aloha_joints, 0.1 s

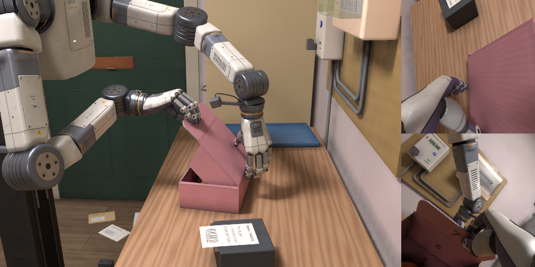R joints 8 19 -68 122 -67 -79 71, 434 -25 991, 75 -8 -66, 66 -2 75, 0, tips 16 42 124, 21 54 125, 4 53 125, -12 52 121, -27 51 109. L joints 78 -1 -111 52 91 -64 -8, 568 -8 872, -22 54 -81, -37 73 58, 94, tips 15 8 124, 21 -101 125, 4 -102 126, -12 -102 121, -28 -101 104. Torso joints 797. Base. Camera 569 -1084 1331, -11 94 -34, 99 10 -2
[1.362, -0.023, -1.941, 0.913, 1.582, -1.121, -0.145, 0.98, 0.015, 0.008, 0.124, 0.021, -0.101, 0.125, 0.004, -0.102, 0.126, -0.012, -0.102, 0.121, -0.028, -0.101, 0.104, 0.133, 0.340, -1.189, 2.122, -1.178, -1.376, 1.235, 0.00, 0.016, 0.042, 0.124, 0.021, 0.054, 0.125, 0.004, 0.053, 0.125, -0.012, 0.052, 0.121, -0.027, 0.051, 0.109, 0.797, 0.000, 0.000, 0.000]

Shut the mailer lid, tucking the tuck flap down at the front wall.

[1.361, -0.029, -1.940, 0.909, 1.582, -1.122, -0.161, 0.98, 0.015, 0.008, 0.125, 0.021, -0.101, 0.125, 0.004, -0.101, 0.126, -0.013, -0.102, 0.121, -0.028, -0.101, 0.104, 0.129, 0.340, -1.208, 2.074, -1.277, -1.373, 1.308, 0.00, 0.018, 0.075, 0.106, 0.020, 0.036, 0.116, 0.005, 0.044, 0.121, -0.011, 0.047, 0.119, -0.026, 0.050, 0.109, 0.797, 0.000, 0.000, 0.000]
